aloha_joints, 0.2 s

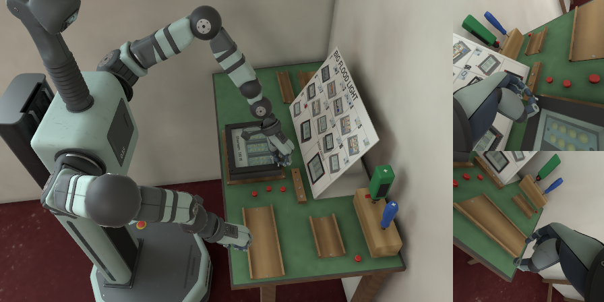R joints 139 27 15 133 19 29 -19, 445 -200 891, 0 1 -100, 99 12 0, 23, tips 12 14 104, 13 64 105, 5 37 62, -9 34 55. L joints 119 14 16 96 -4 1 -35, 553 116 844, -10 -8 -99, -87 50 5, 0, tips 15 -31 90, 16 -47 92, 5 -37 54, -8 -35 48. Torso joints 711. Base. Camera 536 -674 1869, -12 63 -77, 99 9 -8
[2.080, 0.242, 0.287, 1.677, -0.071, 0.010, -0.611, 0.00, 0.015, -0.031, 0.090, 0.016, -0.047, 0.092, 0.005, -0.037, 0.054, -0.008, -0.035, 0.048, 2.419, 0.474, 0.270, 2.322, 0.330, 0.502, -0.331, 0.29, 0.012, 0.014, 0.104, 0.013, 0.064, 0.105, 0.005, 0.037, 0.062, -0.009, 0.034, 0.055, 0.711, 0.000, 0.000, 0.000]

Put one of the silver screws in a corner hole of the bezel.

[2.074, 0.240, 0.288, 1.675, -0.072, 0.014, -0.612, 0.01, 0.015, -0.034, 0.089, 0.016, -0.044, 0.090, 0.005, -0.037, 0.054, -0.008, -0.035, 0.048, 2.419, 0.474, 0.270, 2.322, 0.330, 0.502, -0.331, 0.29, 0.013, 0.014, 0.104, 0.013, 0.064, 0.105, 0.005, 0.036, 0.062, -0.009, 0.034, 0.055, 0.711, 0.000, 0.000, 0.000]
